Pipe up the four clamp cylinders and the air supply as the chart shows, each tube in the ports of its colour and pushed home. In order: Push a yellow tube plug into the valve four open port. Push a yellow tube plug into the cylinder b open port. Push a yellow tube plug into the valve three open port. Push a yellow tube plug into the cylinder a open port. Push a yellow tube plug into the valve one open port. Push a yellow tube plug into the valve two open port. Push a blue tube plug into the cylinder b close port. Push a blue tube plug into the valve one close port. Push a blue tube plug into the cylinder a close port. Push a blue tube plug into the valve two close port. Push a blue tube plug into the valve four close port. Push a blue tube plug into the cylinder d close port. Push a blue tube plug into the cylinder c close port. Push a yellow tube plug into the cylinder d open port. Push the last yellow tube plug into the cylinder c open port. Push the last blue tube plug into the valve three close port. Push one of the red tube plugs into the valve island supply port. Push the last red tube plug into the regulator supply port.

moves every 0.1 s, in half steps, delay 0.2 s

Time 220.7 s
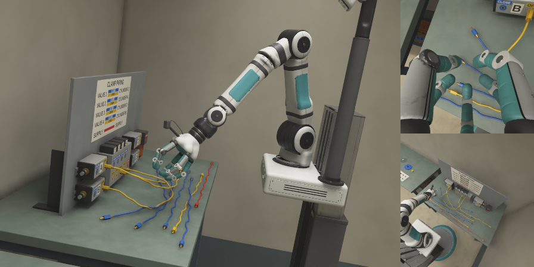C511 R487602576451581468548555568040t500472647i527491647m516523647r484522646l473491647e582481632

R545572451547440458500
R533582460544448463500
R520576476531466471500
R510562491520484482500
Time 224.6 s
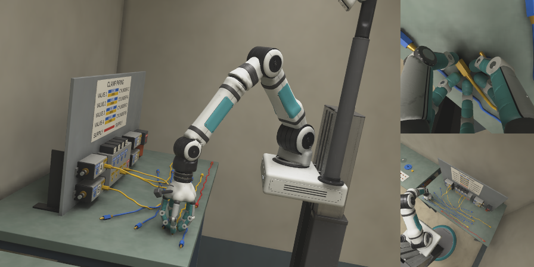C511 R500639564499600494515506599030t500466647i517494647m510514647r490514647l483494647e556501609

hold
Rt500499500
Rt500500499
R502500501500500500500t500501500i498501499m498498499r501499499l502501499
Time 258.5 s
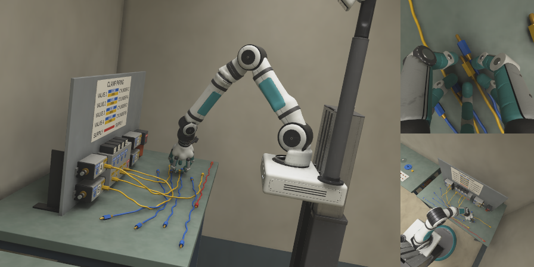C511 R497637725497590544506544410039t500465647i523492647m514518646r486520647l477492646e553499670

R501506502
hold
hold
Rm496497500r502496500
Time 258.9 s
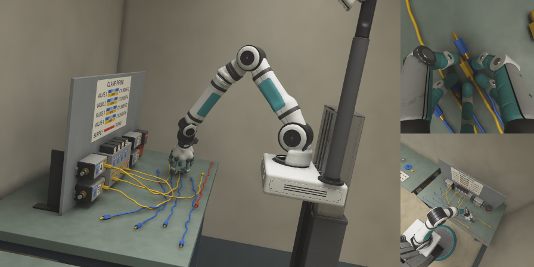C511 R497638725497590544506544410037t500465647i523492647m513516645r486520647l477492646e552499670

hold
hold
Rm496497500r503497500
R502500501m497497500r503497500
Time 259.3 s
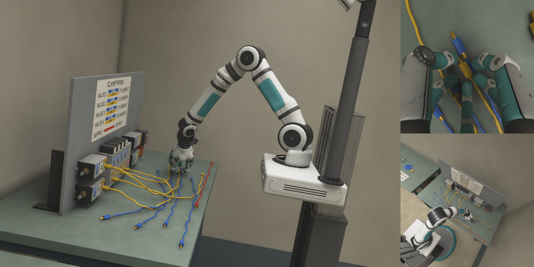C511 R497638725497590544506544410031t500465647i523492647m510512644r488516646l477492646e552499671

Rm497497500r504497500
Rm497497500
Rm496498500r504498500
Rm494499500r505498500
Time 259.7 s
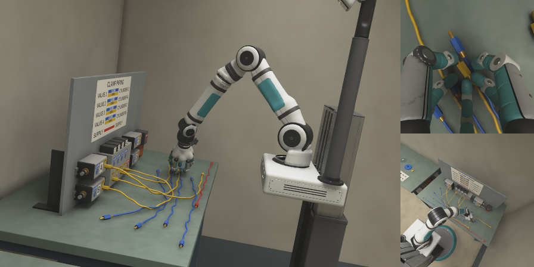C511 R497638725497590544506544410027t500465647i523492647m508509645r489514647l477492646e552499671

Rm493500499
Rm492501499r506499499
Rm492501499r507500499
hold
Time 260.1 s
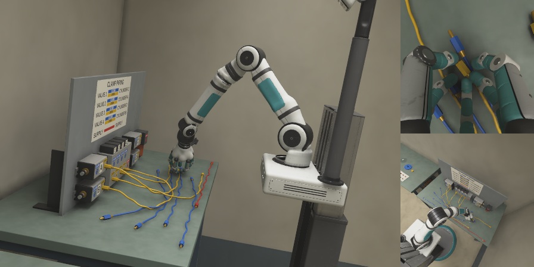C511 R497638725497590544506544410025t500465647i523492647m507508646r490512648l477492646e552499671

R504500507
R507500517
R509500526
R511500532
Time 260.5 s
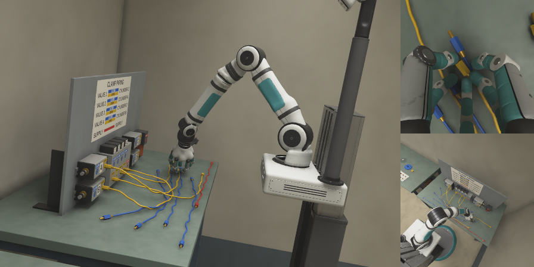C511 R497638727497590544506544410025t500465647i523492647m507508647r490513649l477492646e552499671

R512500536
R509500535
R508502531
R509504525
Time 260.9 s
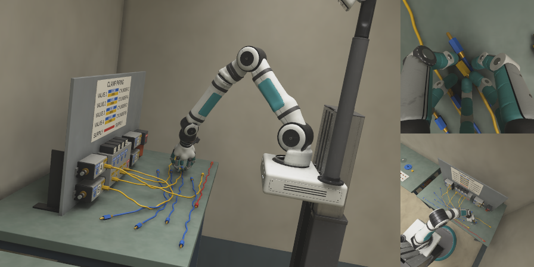C511 R499638734497590544506544410025t500465647i523492647m507508647r490513649l477492646e553500675

R507504517
hold
Rm497497499
Rm496498499
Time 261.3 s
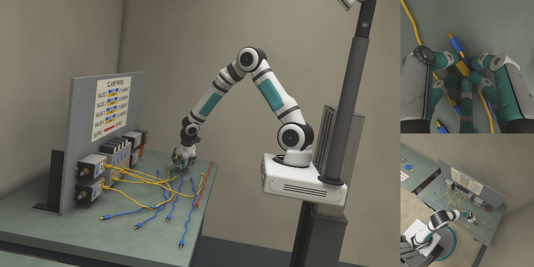C511 R500638736497590544506544410025t500465647i523492647m507508647r490512649l477492646e554500676

Rm501503500r498503500
Rm500505500
Rm499506500
Rm499506500r499504500
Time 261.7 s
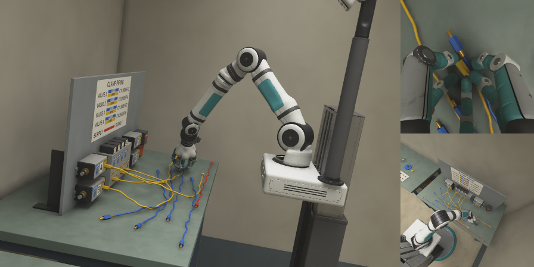C511 R500638737497590544506544410025t500465647i523492647m507507646r489512648l477492646e554501676

Rm499506500r499505500
Rm499506500r499507501
Rr498510503
Rm500505500r499510503
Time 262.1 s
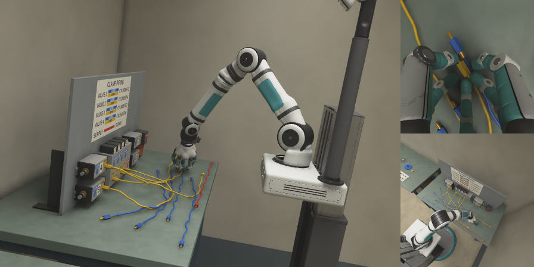C511 R500638737497590544506544410028t500465647i523492647m507510644r488514647l477492646e554501677

Rm502504500
Rm504504501r500509503
Rm506504502r500507502
Rm507506503r500506502
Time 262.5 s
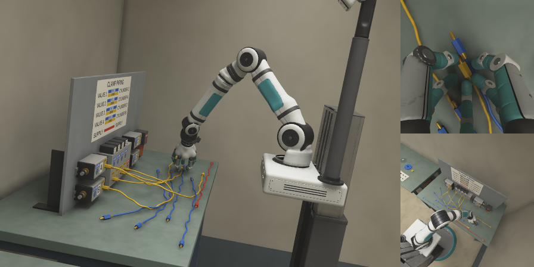C511 R500638737497590544506544410031t500465647i523492647m509513644r488516647l477492646e554501676

Rm505505503r500505502
Rr500503502
R504490499499498498500m503504503r499502502
R503478497r498501502
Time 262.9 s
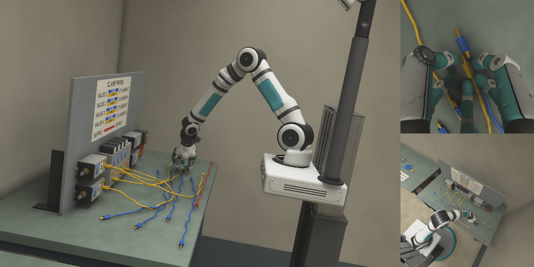C511 R500638737497590544506544410032t500465647i523492647m511513644r489516647l477492646e554501676

R501468498m502503502r497501502
R501466498498500501500m501502500r498501499
R502474499m500502500r498503500
Rm500502500r498504500
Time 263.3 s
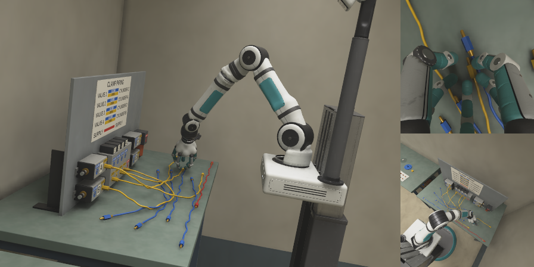C511 R500632736497590543507543410038t500465647i523492647m514517647r486518649l477492646e557497674

Rm500502500r499502499
hold
hold
R502496499496500499500r501499499
R502492499491500498500
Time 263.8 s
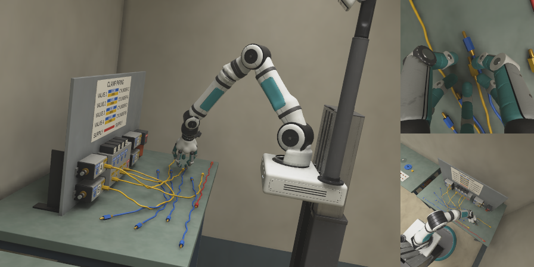C511 R500632737497590543507543410040t500465647i523492647m514519647r485520648l477492646e557497674

R502488501483500498500
R502486501477502498500
R502484501470502498500
R500482500465500499500
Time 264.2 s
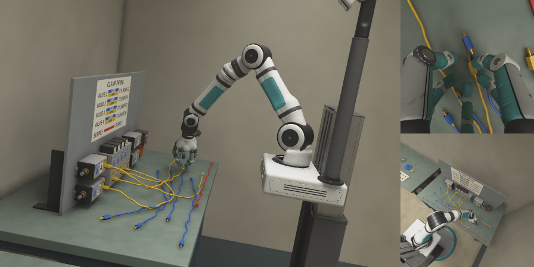C511 R500630736499595532507532406040t500465647i523492647m514520647r486520647l477492646e559497676

R500482500465500499500
R500484500471500500500
R502490499481500499500
hold
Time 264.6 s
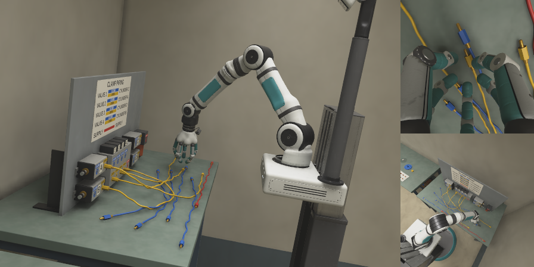C511 R500626736500600509507509401040t500465647i523492647m514520647r486520647l477492646e560498680

R501498498
R501498498
hold
R501510498496512501500
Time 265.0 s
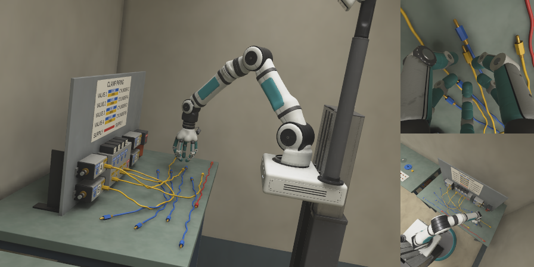C511 R500626736500600506507506400040t500465647i523492647m514520647r486520647l477492646e560498681

R502526493494526502500
R502534493492532502500
R502534493492530502500
R503530495496520501500
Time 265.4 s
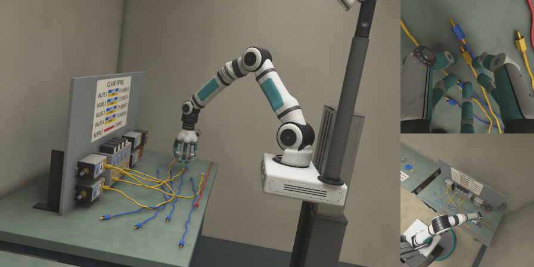C511 R500630735500600503494503400040t500465647i523492647m514520647r486520647l477492646e558501683

R501528498
R501520498
R501512498
R496506501
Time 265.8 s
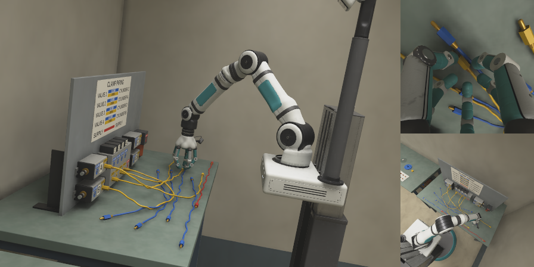C511 R500637734500600500482500402040t500465647i523492647m514520647r486520647l477492646e556504686

R488502503
R484500502t500501500
R484498500
R482498503
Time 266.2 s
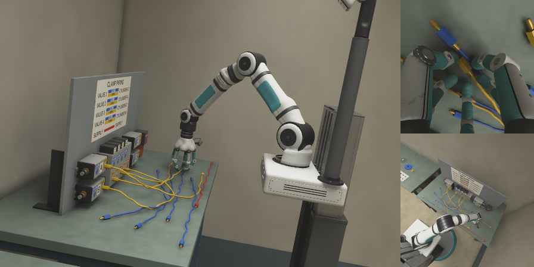C511 R498638734500600500482500402040t500465647i523492647m514520647r486520647l477492646e555505686

R484498502
R488498501t500499500
hold
hold
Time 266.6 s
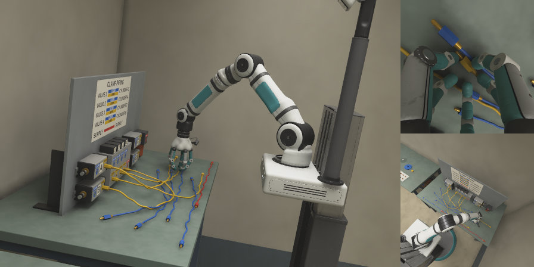C511 R494638735500600500483500402039t500466647i523492647m514520647r486520647l477492646e553507687

hold
R504492499
R506488498502498499500
R512490497506492498500
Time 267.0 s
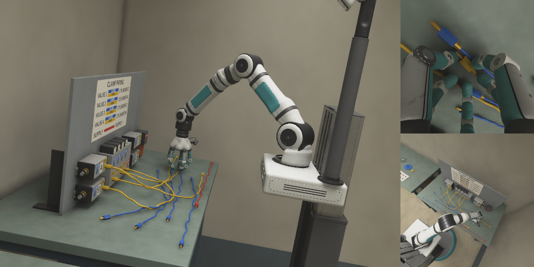C511 R494638735500600500483500402040t500465647i523492647m514520647r486520647l477492646e553507686

R513498494510490497500
R509504495
R505508496502498499500
R502508499
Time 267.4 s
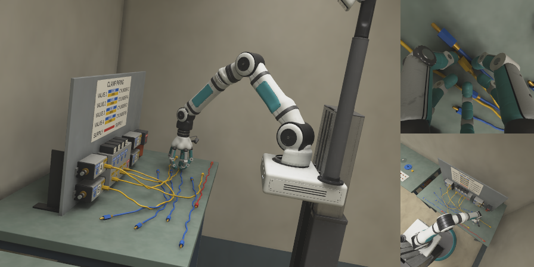C511 R496637734501600505488505401040t500465647i523492647m514520647r486520647l477492646e554505685

R502508501
R502506499t500501500
hold
R502502499t500502500
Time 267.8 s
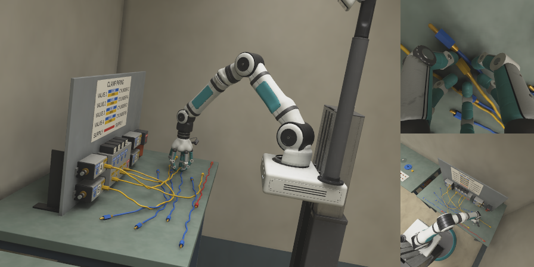C511 R496639734501600505488505401040t500465647i523492647m514520646r486520647l477492646e553506685

Rt500502500
Rt500501500i498501500m498497500r502497500l502501500
hold
Rt500499500r502497500
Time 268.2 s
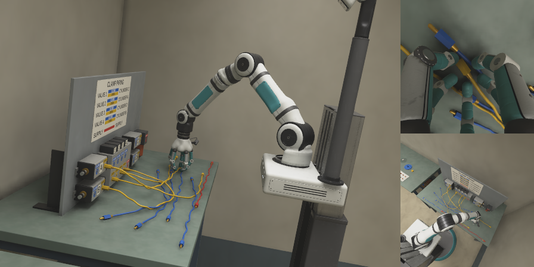C511 R496639734501600505488505401039t500466647i523492647m514520646r486519647l477492646e553506685

Rt500498500m498497500r502497500
Rm498497500r502497500
Rm497497500r502497500
Rm497497500r503496499
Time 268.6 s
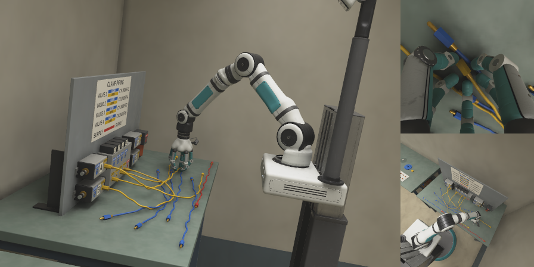C511 R496639734501600505488505401034t500465647i521493647m512517646r489516647l479493646e553506685

Rt500501499m497497500
Rm497497500
Rt500502500m497497500r501499500
Rt500500501m498497500
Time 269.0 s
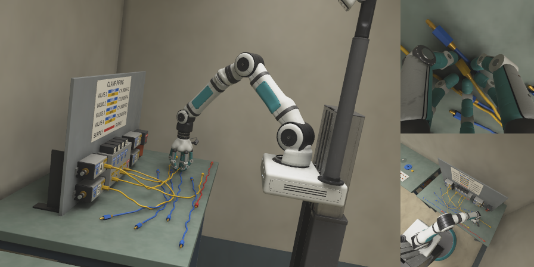C511 R496639734501600504488505401030t500465646i521493647m511515647r491512647l479493646e553506685

hold
hold
R501502498522500496500t500501500i498500499m499499499r502499499
R503500495542500493500t500505500i495502500r504496500l504501501
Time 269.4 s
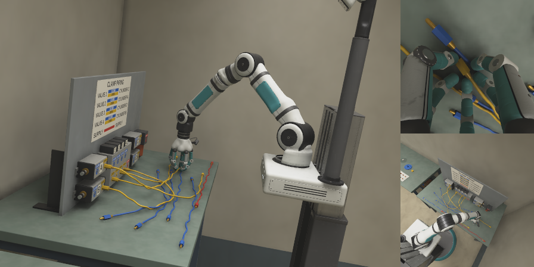C511 R496639734501600504488505401029t500465647i521493647m510514647r491512647l479493646e553506685

R499498490548500493500t500506500
R500498492548500493500t500506500i495502500r504496500l505501500
R500496492548500493500t500506500i494502500r505494500l506502500
R502492491549500491500t500506500i494501500r506493501l506502500
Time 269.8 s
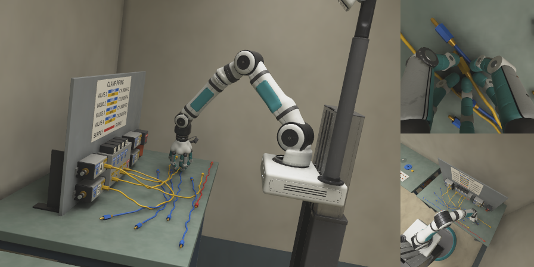C511 R496638734507593535489536407023t500471647i517495647m511513647r492510648l482494647e550503677

R500490492545500492500t500506500i494502500r505495500l506502500
R497492497530500496500t500506500i499500499r502498496l507502499
Rt500506500l507503499
R502498501t500506500l508503501
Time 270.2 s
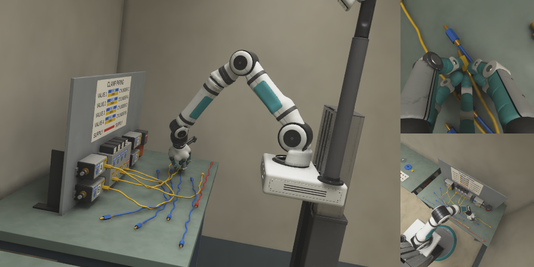C511 R496637733511579560492561421018t500477647i512496648m512513647r493508652l488495648e545505670

Rt500506500l507504501
R501496498502500499500t500506500l508504499
R503486495514500498500t500506500l503503498
R502476493524498496500t500507499r503497498
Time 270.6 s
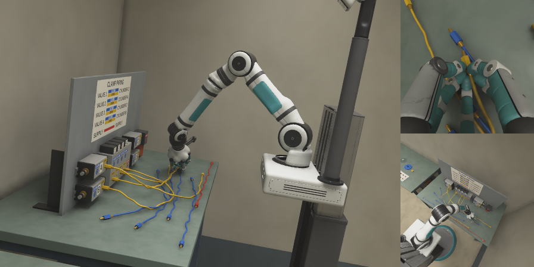C511 R496636733511578562492563423014t500484647i513496646m511513647r492509649l493496650e544505670

R501474496520498497500t500507499
R501474498512500499500t500508499
R504478499t500508499
R502482499t500509498
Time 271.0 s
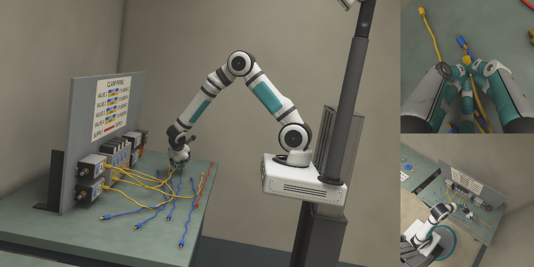C511 R496631732512568572494573432012t500489649i513496647m511514647r492510649l493498650e544505667

Rt500510498l504500498
Rt500514492i488503494m492489493r511485490l518504492
Rt500511493i490503495m493491495r509487492l515502494
Rt500511493
